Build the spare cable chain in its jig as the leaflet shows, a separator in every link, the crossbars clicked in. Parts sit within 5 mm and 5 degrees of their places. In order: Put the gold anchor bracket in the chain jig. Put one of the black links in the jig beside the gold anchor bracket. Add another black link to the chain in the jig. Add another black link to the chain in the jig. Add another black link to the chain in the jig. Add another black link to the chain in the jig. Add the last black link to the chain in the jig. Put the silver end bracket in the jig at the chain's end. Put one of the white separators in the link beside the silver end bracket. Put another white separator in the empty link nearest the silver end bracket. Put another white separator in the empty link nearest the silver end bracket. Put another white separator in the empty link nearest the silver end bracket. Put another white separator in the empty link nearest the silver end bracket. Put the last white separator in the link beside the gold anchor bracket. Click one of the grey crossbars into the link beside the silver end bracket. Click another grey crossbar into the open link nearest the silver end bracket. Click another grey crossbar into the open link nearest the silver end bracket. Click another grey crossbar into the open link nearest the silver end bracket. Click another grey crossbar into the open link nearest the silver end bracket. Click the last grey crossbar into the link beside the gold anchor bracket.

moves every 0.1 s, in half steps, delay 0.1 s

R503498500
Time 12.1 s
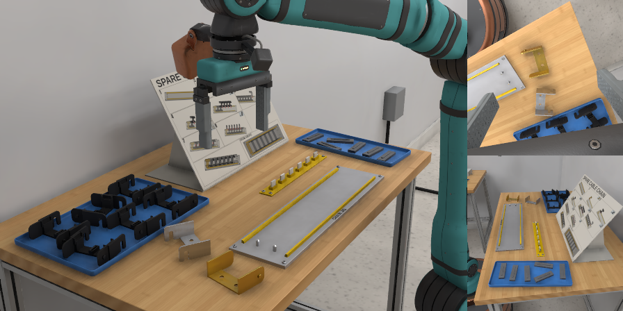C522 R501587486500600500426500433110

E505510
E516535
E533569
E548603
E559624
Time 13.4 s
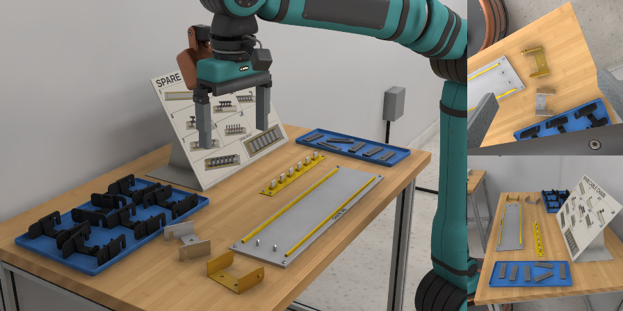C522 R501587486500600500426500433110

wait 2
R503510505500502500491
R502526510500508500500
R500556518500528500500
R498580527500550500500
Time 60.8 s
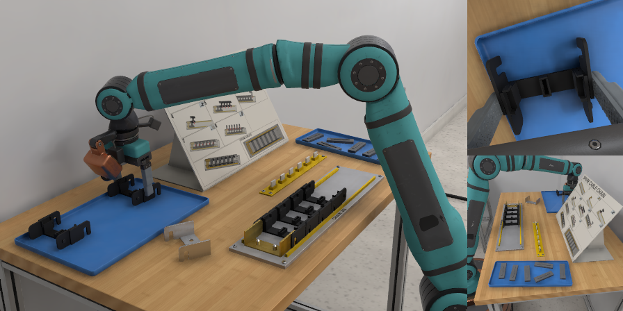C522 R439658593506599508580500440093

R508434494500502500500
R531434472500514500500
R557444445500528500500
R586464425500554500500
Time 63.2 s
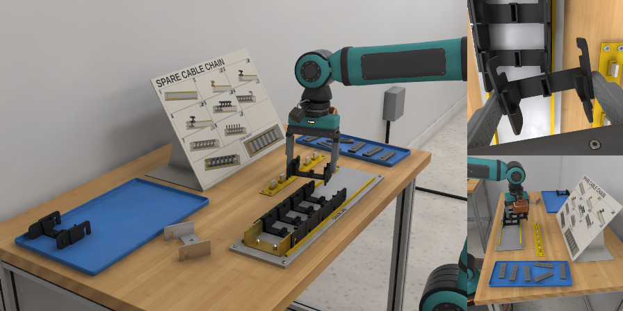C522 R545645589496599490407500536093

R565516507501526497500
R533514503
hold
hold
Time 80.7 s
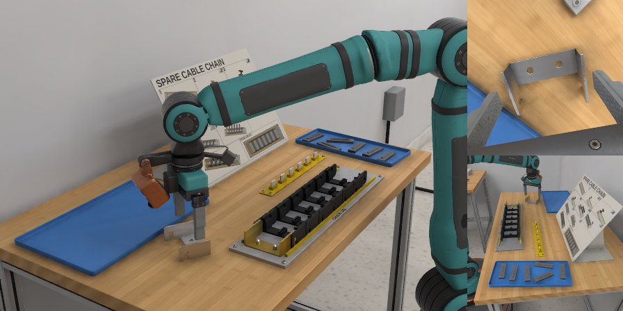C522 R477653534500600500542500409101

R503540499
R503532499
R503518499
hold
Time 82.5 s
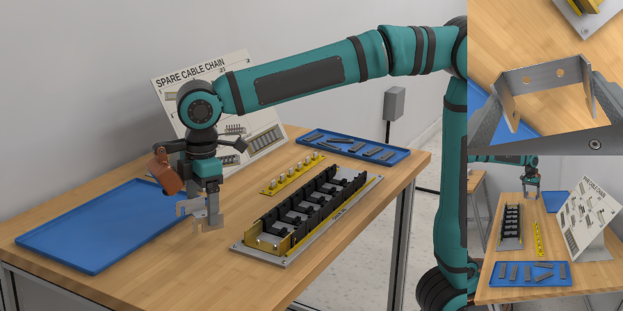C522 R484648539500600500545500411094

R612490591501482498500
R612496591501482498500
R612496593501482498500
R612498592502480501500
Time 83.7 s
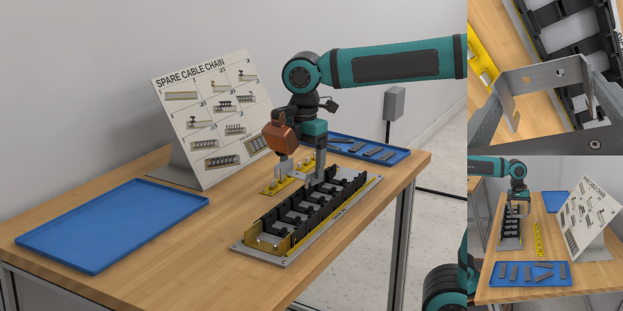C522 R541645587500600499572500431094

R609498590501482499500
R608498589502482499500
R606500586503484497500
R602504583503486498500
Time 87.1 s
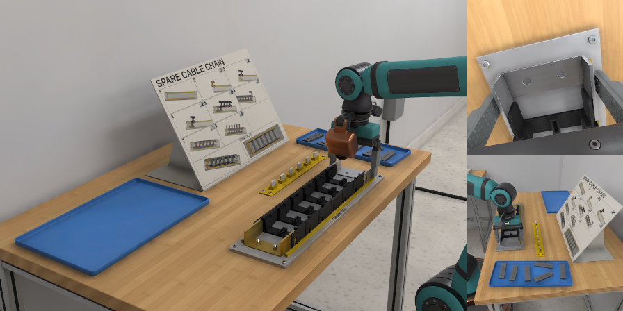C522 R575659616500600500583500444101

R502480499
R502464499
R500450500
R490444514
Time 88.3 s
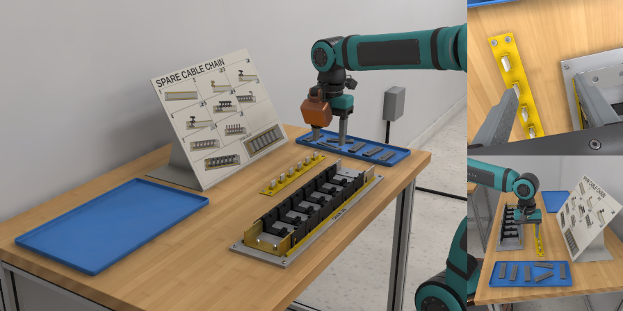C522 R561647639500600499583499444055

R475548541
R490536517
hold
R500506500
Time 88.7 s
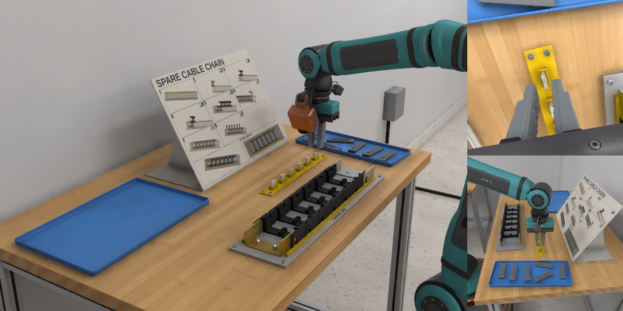C522 R555655649500600499583500444016

hold
hold
hold
R502504499
R502512499
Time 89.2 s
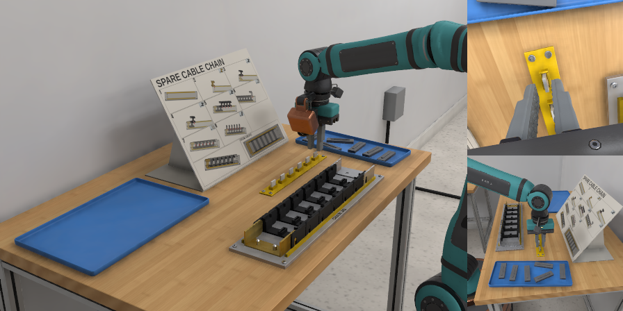C522 R555656649500600500583500444016

R502520499
R502522499
R501518497
R501510497
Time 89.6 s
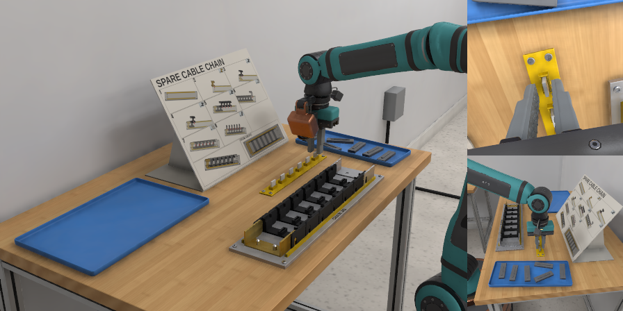C522 R555659649500600500583500444016

hold
hold
R502498499502500499484
hold
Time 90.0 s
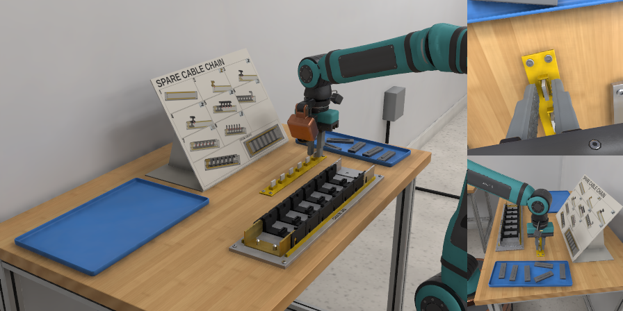C522 R555660649500600500583500444016

hold
hold
R502496499
R502488499
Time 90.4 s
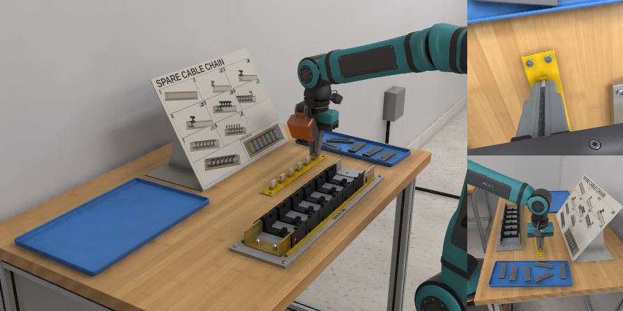C522 R555660649500600500583500444003

R502478499
R502466499
R501458494
R508448476
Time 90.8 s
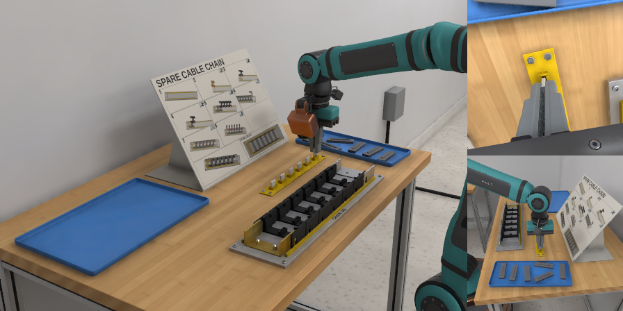C522 R555657649500600500583500444003

R514444449
R523454417
R529470396
R532486382
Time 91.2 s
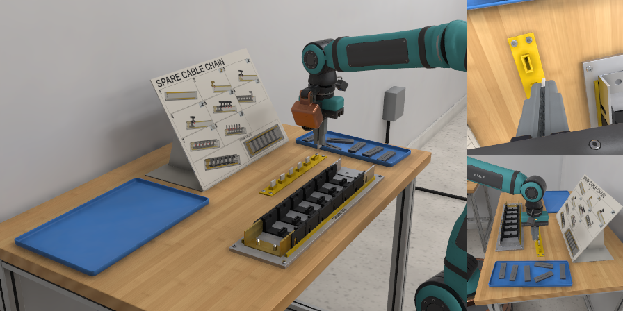C522 R557649640500600501583500444003

R532494379
R534498378
R533502381
R532516387
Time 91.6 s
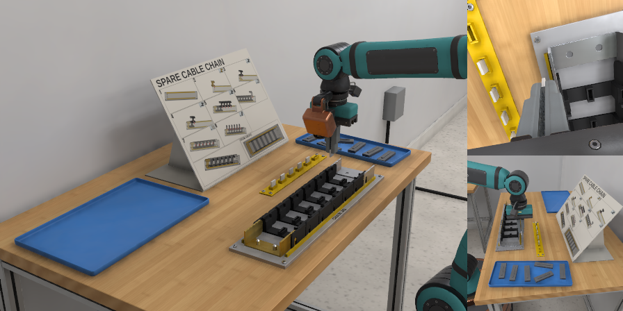C522 R563648619500600501583500444003

R528528402
R520538433
R511538466
R502528489
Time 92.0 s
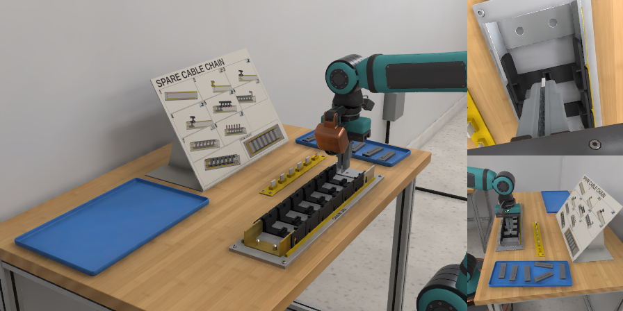C522 R567652604500600501583500444003

R499514498
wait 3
R500500500
R500502500498498501500
R499506498
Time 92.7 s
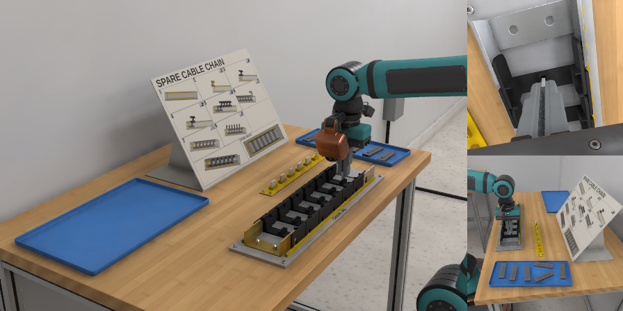C522 R567655604500600500583500444003

R501508497
R501510497
R502512499
R500512500
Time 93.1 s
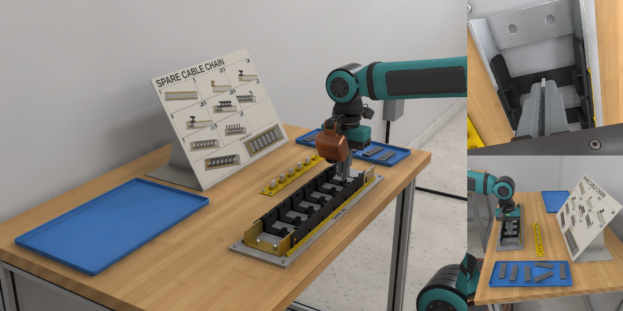C522 R567657604500600500583500445003

R500512500
hold
hold
R502502499500500500513
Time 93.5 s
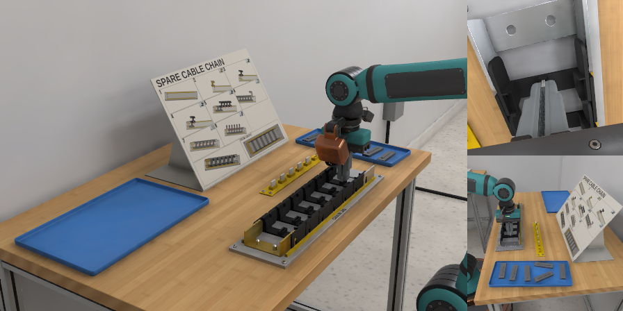C522 R567658604500600500583500445003

hold
hold
hold
R500496500
R500488500
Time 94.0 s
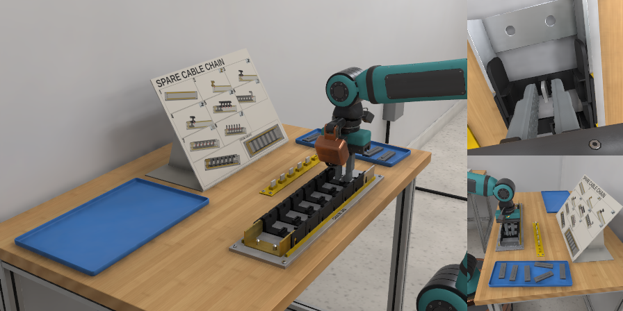C522 R567659604500600500583500445016

R500480500
R502468499
R498460504
R486454526
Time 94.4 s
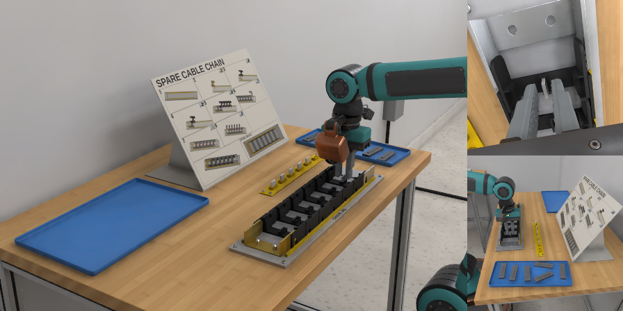C522 R567656604500600500583500445016

R472458552
R457470584
R447484602
R442494612
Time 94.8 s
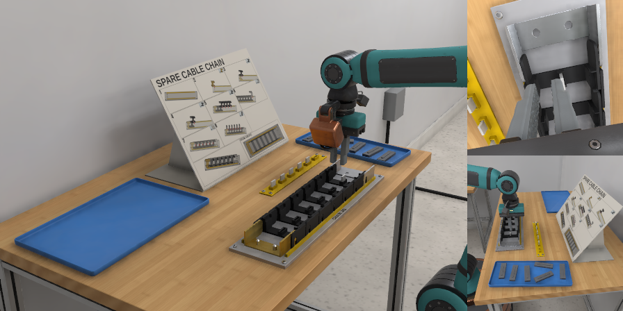C522 R563649611500600500583500445016

R442502612
R445514609
R451526597
R466534568
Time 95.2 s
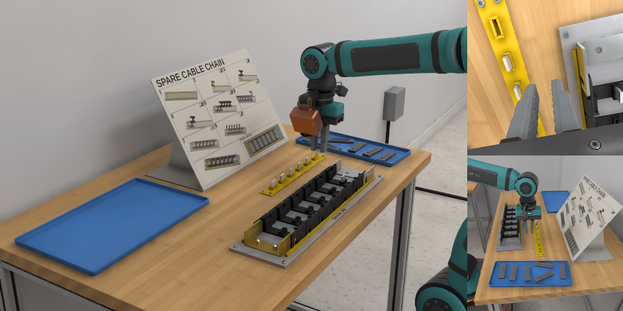C522 R553649630500600499583500445016

R484536537
R494524513
hold
hold
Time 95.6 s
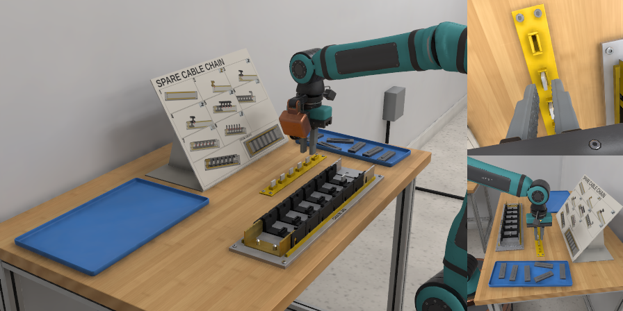C522 R549655639500600499583500445016

R501500497
hold
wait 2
R502504499500502500500
R503512498
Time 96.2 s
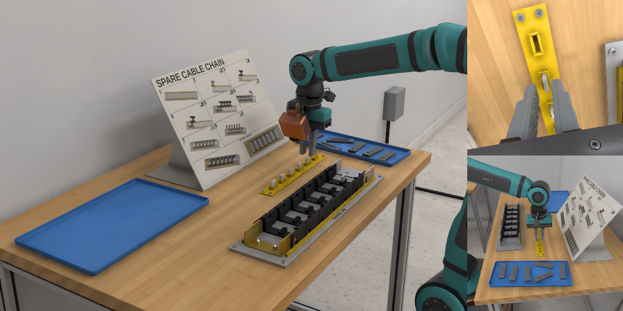C522 R548656639500600500583500445016

R503520498
R502522499
R500516500
R500510500
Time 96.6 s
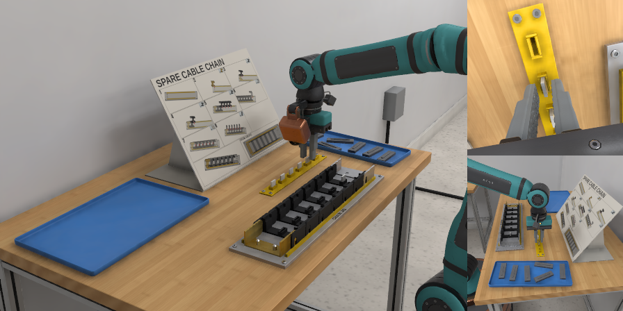C522 R549659639500600500583500444016

hold
hold
hold
R502498499500500500484
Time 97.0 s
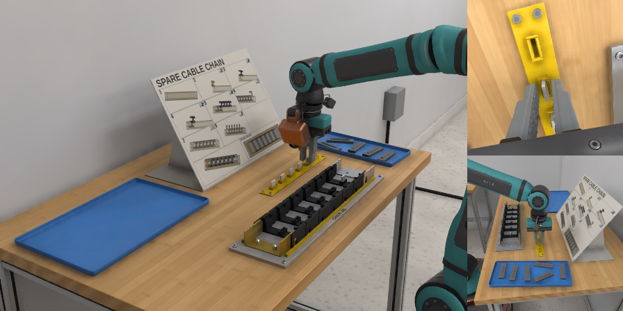C522 R549660639500600500583500444016

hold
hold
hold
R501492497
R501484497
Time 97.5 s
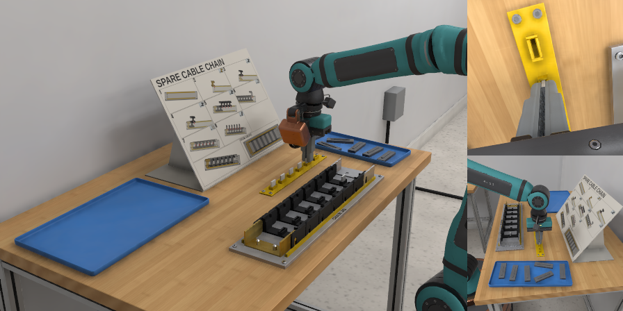C522 R549660639500600500583500444003

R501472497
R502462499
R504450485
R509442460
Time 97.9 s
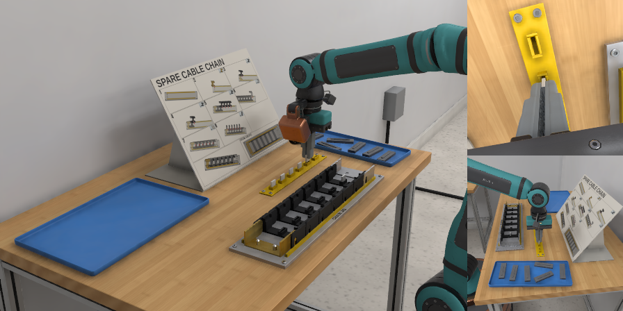C522 R549657639500600500583500444003

R516448427
R521462399
R524480382
R529492374500500500500
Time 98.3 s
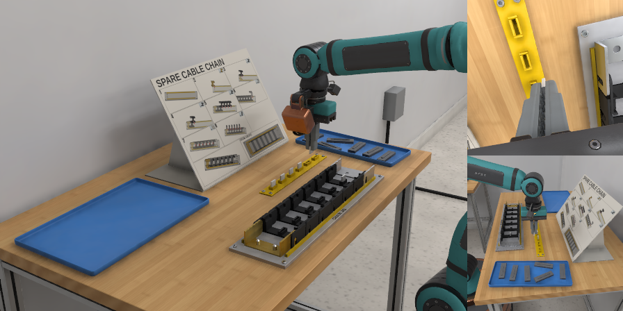C522 R550648629500600500583500444003

R528498373
R528500370
R527508376
R525520384
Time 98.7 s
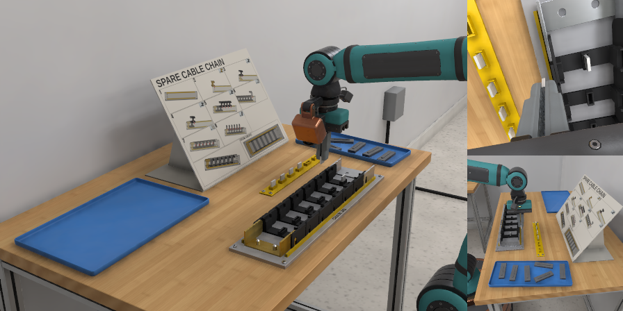C522 R555648608500600501583500444003

R519534410
R512540446
R504534478
R501522494
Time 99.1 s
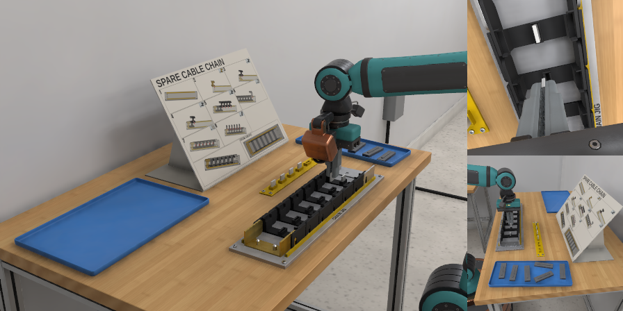C522 R558652592500600501583500444003

hold
hold
hold
R500502500
R499504498500498500500
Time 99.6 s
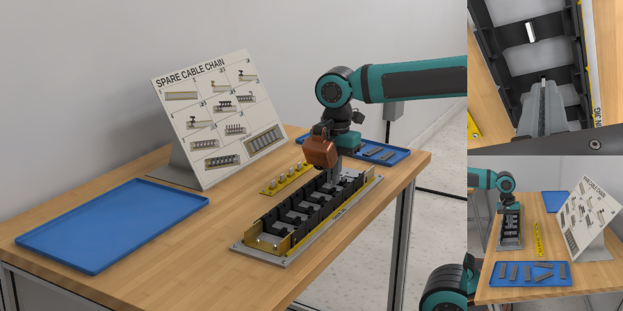C522 R559655591500600500583500444003

R499506498
R499508498
R500510500
R500512500
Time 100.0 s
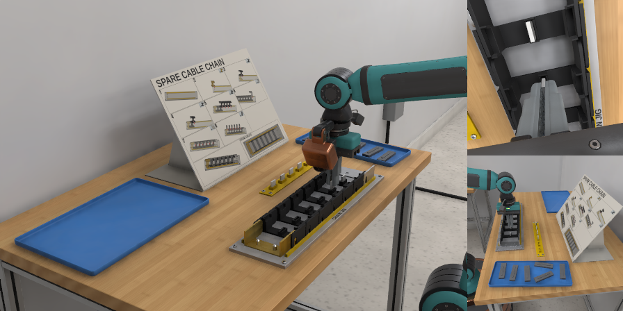C522 R558656591500600500583500445003

R502512499
R502510499
hold
hold
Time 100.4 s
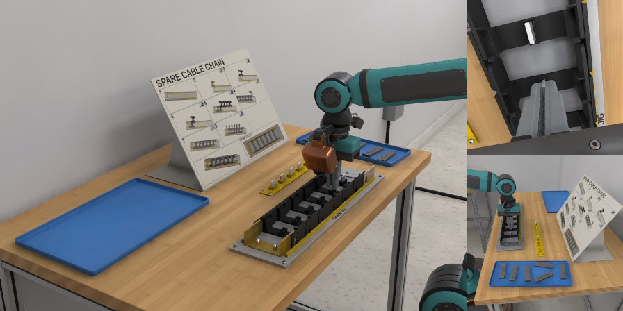C522 R558658591500600500583500445003

R500502500500500500513
hold
hold
hold
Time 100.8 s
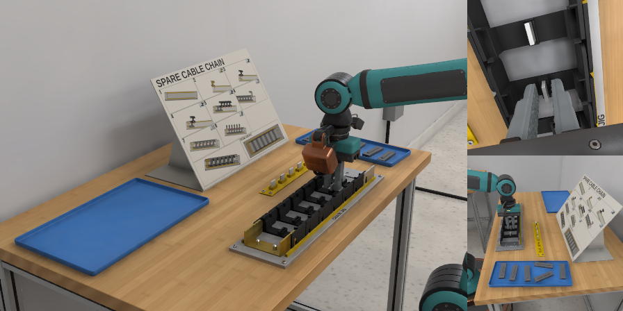C522 R558659591500600500583500445016

R502496499
R502490499
R502480499
R501468497
R498458504
